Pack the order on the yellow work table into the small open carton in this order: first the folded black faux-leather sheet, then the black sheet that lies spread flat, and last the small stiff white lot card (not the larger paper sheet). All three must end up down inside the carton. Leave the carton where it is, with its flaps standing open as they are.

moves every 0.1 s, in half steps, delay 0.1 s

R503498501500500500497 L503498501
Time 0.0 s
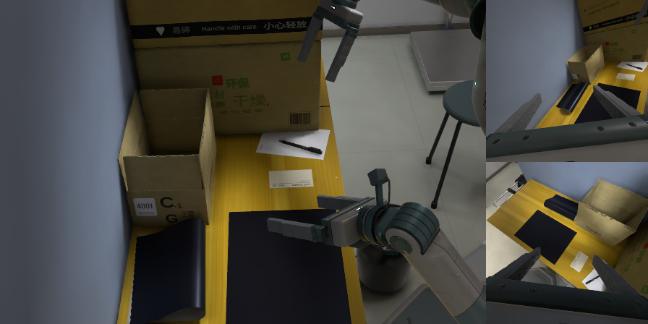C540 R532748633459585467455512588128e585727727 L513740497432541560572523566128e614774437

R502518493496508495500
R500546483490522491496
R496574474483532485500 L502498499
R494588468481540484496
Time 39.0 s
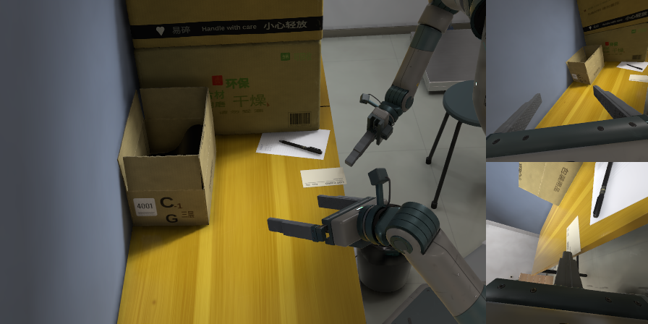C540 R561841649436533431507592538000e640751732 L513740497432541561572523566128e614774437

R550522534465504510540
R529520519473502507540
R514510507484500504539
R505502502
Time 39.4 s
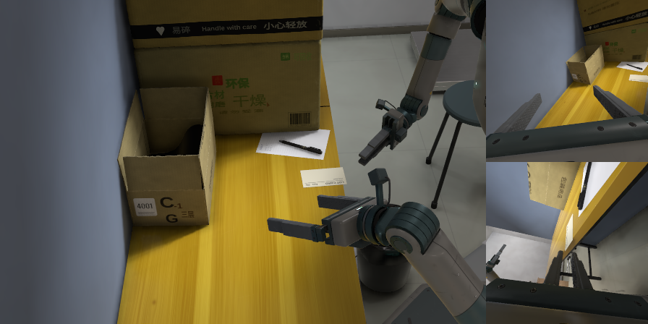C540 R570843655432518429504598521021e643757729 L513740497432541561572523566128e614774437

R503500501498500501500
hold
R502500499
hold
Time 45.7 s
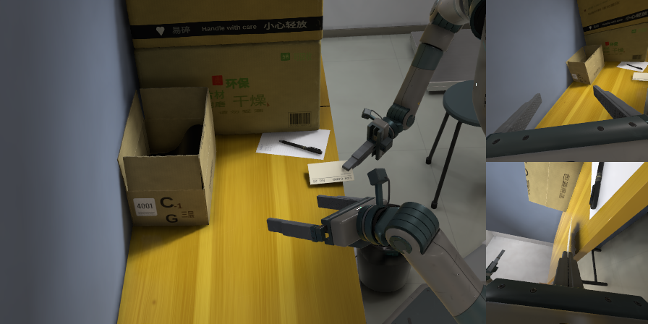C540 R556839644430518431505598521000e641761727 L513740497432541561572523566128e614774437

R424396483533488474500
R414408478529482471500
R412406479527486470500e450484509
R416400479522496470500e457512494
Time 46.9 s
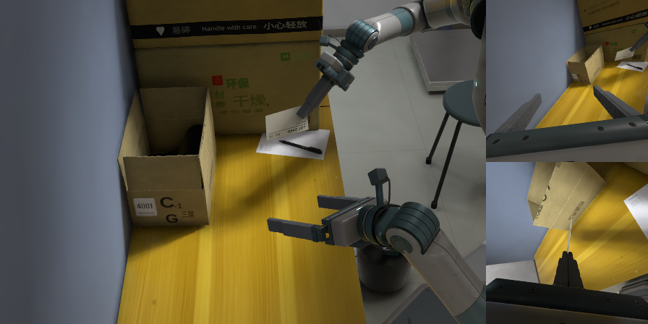C540 R522784634436563457550577539000e620763724 L513740497432541560572523566128e614774437

R406416490500546483500
R392426493500546483500
R379438494499544481500
R373448494496544480500e338460405
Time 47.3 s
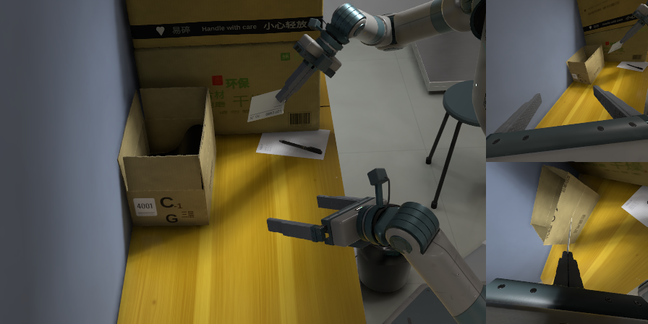C540 R507769633432569475565572523000e592769709 L513740497432541560572523566128e614774437

R367458497496542478500e358438423
R364466500494540479500e374420438
R363474503493538481500e391418442
R362480505491536482500e403426435
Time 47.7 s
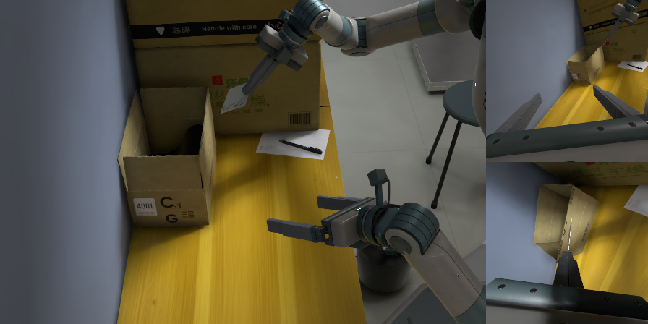C540 R485762632437577489577564504000e567760695 L513740497432541560572523566128e614773437

R360484506491534482500
R360486506489534483500
R358484505488536485500
R498502501500500500500 L498500501
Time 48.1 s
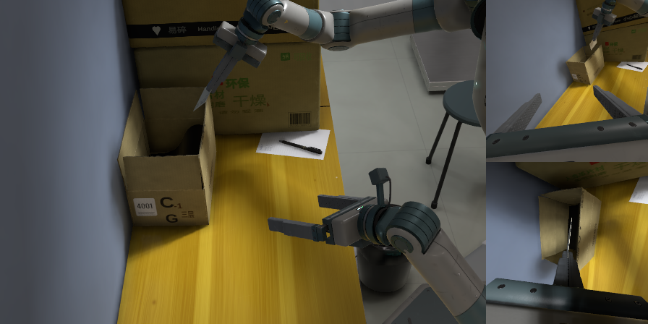C540 R464759633444583496583555486000e552749684 L513740497432541561572523565128e614773437

R494506502 L500498500
R495504504 L501498502
hold
hold
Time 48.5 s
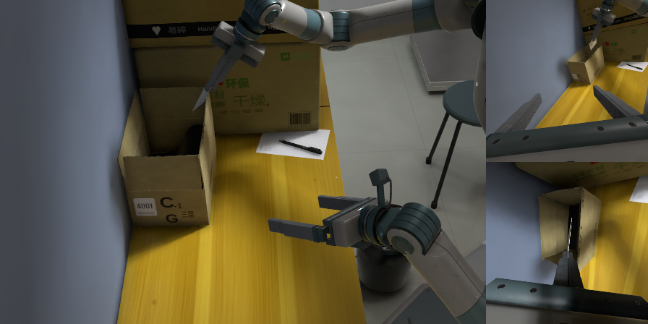C540 R464759632445583496583554486000e552749684 L513740497432541560572523566128e615773437

R501500502
R500500500e498514484
Re498524473
R501504502e499534466 L499500503
Re500524474
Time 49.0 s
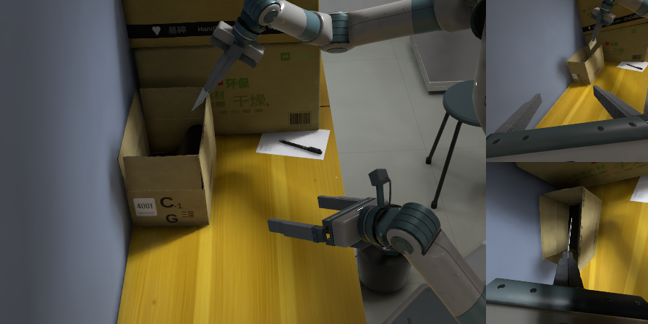C540 R463759632445583496583554486000e552751682 L513740497432541560572523566128e615773437

R506496504 L507496502
hold
hold
R485490478499504498500e478470489 L501498502
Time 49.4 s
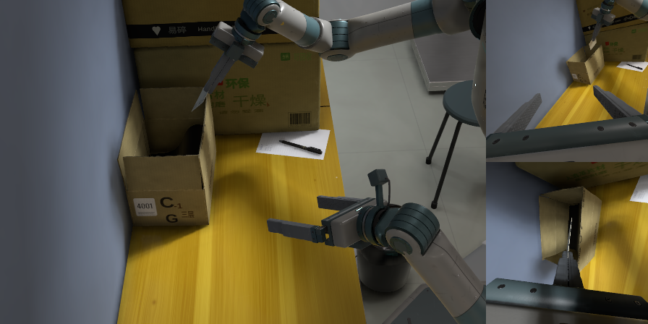C540 R463759632445583496583554486000e552754679 L513740497432541561572523566128e615773437

R464480458499508496500e458440480
R439472449495512493500e442418463 L501498502
R419474459492516490500e439420445
R398478482485520489500
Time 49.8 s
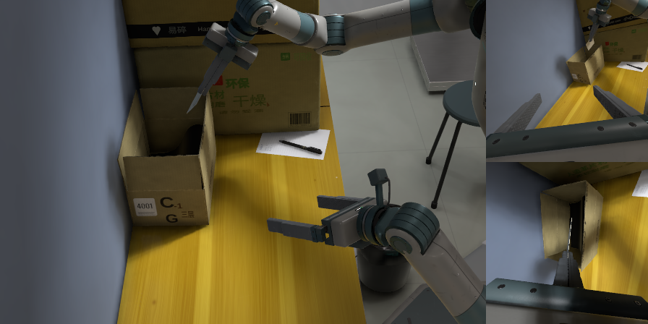C540 R458757627446584497583553482000e547747676 L513740497432541561572523566128e615773437

R384486507480522488500
R380502522479524491500
R384522529480524493500
R402550528486522497500
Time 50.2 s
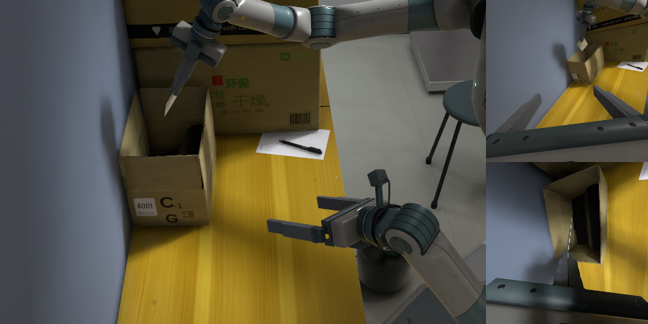C540 R440755625452588495584544468000e538735665 L513740497432541561572523566128e615773437

R422574527490518497500
R441590524496514500500
R452598521497512499500
R458598519498512501500
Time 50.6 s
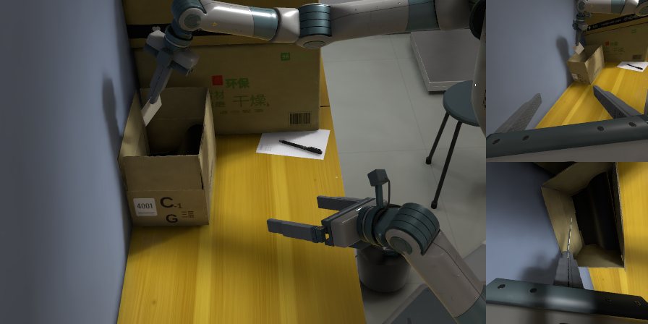C540 R426763629455589494582539457000e534729656 L513740497432541560572523566128e615773437

R462594517498510501500
R473572513500508500500
R487542510
R498516505501502502500
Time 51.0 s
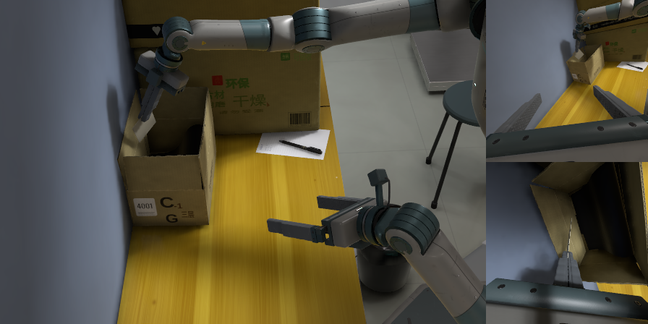C540 R418781631456589496579537451000e532726647 L513740497432541560572523566128e615773437

hold
R506500504
hold
hold
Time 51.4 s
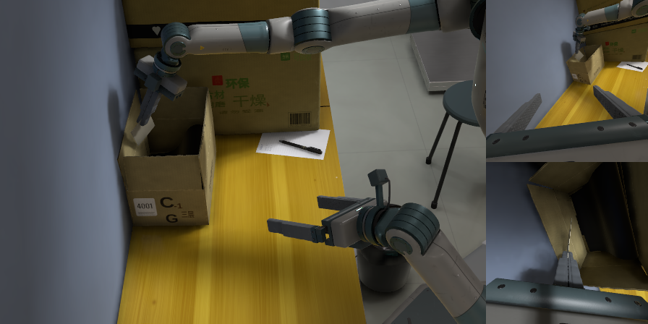C540 R417783632455589497578538451000e532726645 L513740497432541561572523566128e615773437

R504500500 L503500501
R505506502e497500486 L503506501e496508501
R505520502e497512488 L503518503e496522501
R505536502e497530488 L503534503e496538501
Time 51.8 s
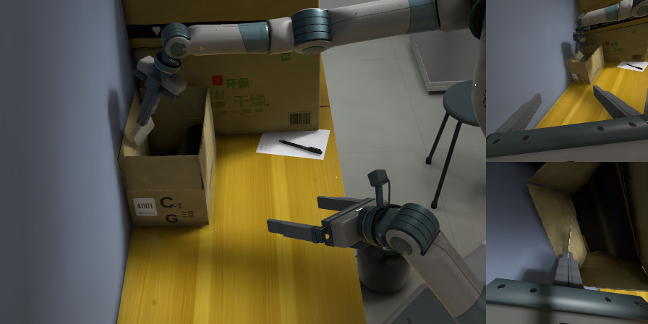C540 R417783632455589497578538451000e532726645 L513741497432541561572523566128e615774437

R505552502e498542490 L501550504e499550503
R505560502e497546488 L501560502e502558506
R505556502e498544490 L503556501e500556504
R505550502e498544490 L503552501e499554503
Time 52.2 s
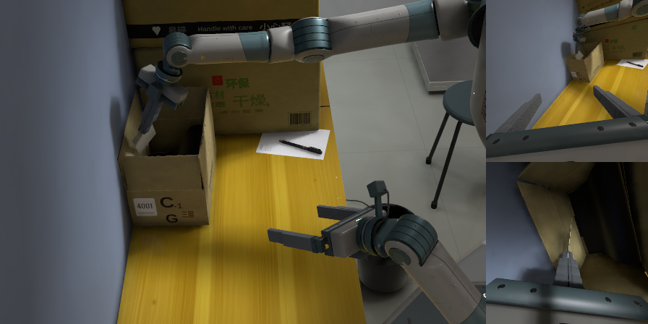C540 R417790632455589496578538451000e532733645 L513747497432541561572523566128e615781437

R505548502e497544493 L503548503e496552500
R507548502e497546493 L503550503e496552500
R505552502e497546493 L503552503e496552500
R505554502e498548490 L503554501e496556501
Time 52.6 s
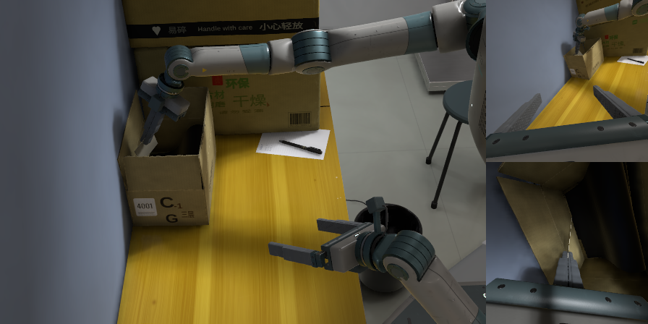C540 R417800632455589497578538451000e532742645 L513757497432541561572523566128e616790438

R505552502e498548490 L503552501e496556501
R507552502e498548490 L503552501e496554501
R505546502e497544493 L503548503e494550500
R505548502e497544493 L501550504e494552500
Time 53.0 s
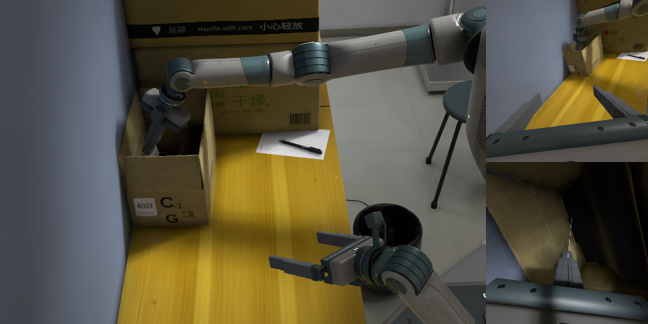C540 R417809632455589497578538451000e532751645 L513767497432541561572523566128e616799438

R505548502e497544493 L501548504e494552500
R505544502e497544493 L501542502e491548499
R505530502e498534494 L503530501e490538496
hold
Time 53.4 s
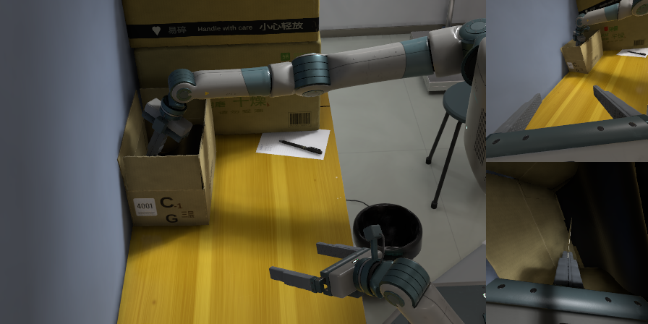C540 R417818632455589497578538451000e532760645 L513775497432541561572523566128e615807438

hold
hold
hold
hold
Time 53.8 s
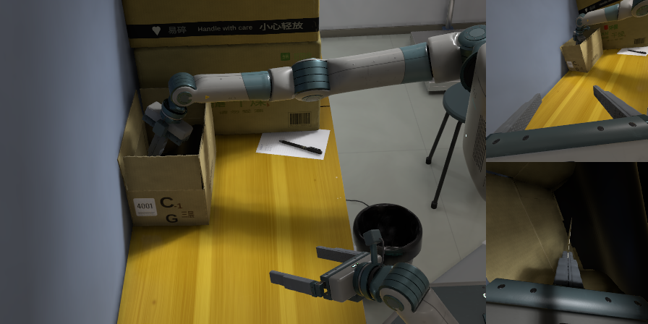C540 R417820632455589497578538451000e532763645 L513777497432541561572523566128e615810437

R504500500500500500535
hold
hold
hold
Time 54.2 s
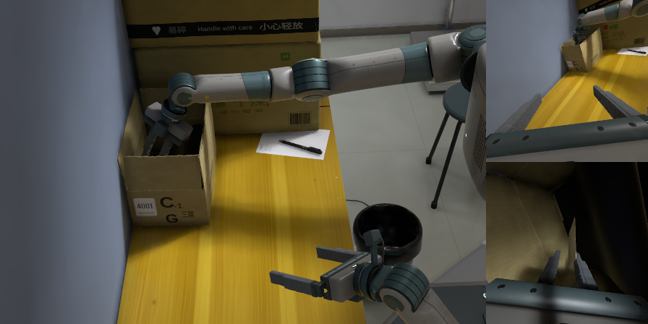C540 R417820632455589497578538451035e532762645 L513777497432541561572523566128e615810437

R507496502
R513470501
R525432503
R534400504498500501503
R541384505
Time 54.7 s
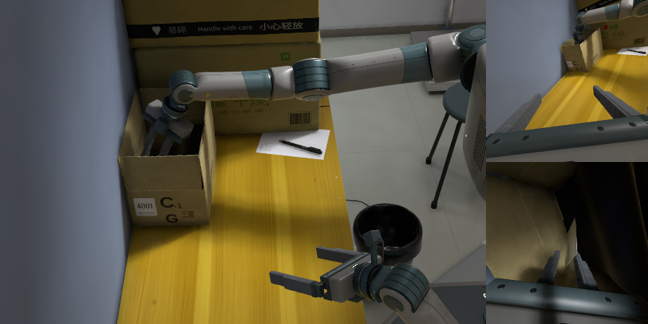C540 R418816632455589497578538451035e532764648 L513777497432541561572523566128e615810437

R541380505
R540378503499498498504
R540378499
R543378494500496500512
